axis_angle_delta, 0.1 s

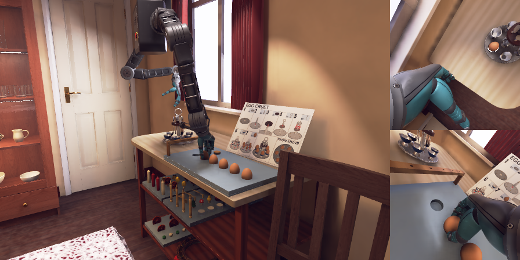R 168 -503 41, -1 0 -100, 69 72 -1, 36, tips 15 21 124, 23 73 126, 6 72 125, -10 41 60. L 143 241 243, -70 11 -71, -71 5 70, 96, tips 15 12 123, 21 -106 124, 4 -106 125, -13 -107 122. Base. Camera -224 -1690 436, 27 94 -21, 96 -28 -1

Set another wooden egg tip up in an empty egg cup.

right position: 0.0 0.0 0.3; gripper: 2.1; thumb: 0.1 0.5 -0.1; index: 0.0 -0.3 -0.1; middle: 0.0 -0.1 -0.1; ring: 0.0 0.1 -0.1
left position: 0.0 0.0 0.0; thumb: 0.0 0.0 0.0; index: 0.0 0.0 0.0; middle: 0.0 0.0 0.0; ring: 0.0 0.0 0.0
base: 0.0 0.0 0.0
